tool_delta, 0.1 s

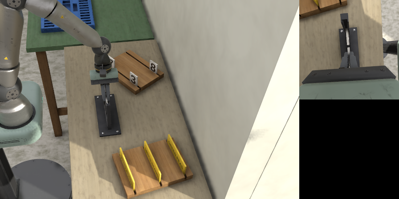R -136 1063 1054, 7 94 -33, -98 1 -20, 5. Camera 1170, 3 71 70, 100 -4 0

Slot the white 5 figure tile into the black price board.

R501500501499500500525
